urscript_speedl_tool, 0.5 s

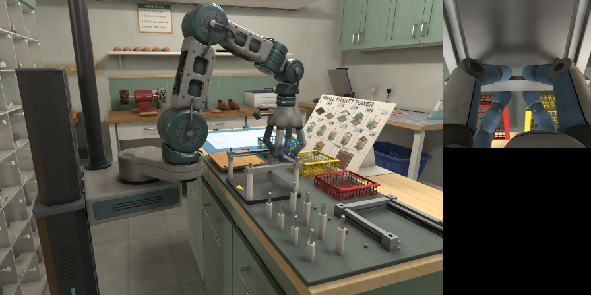R 196 271 899, -1 100 1, 47 0 88, 29, tips 0 -23 157, 24 0 157, 0 25 157, -25 0 157. Base. Camera 391, 0 26 96, 100 1 0

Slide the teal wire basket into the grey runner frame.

speedl(in_tool([0.006, 0.015, -0.077, 0.00, 0.00, 0.00]), a=5)
rq_move(92)
set_thumb([0.000, -0.071, 0.001])
set_index([0.071, 0.000, 0.002])
set_middle([0.000, 0.067, 0.002])
set_ring([-0.068, 0.000, 0.002])
set_base([0.000, 0.000, 0.000])
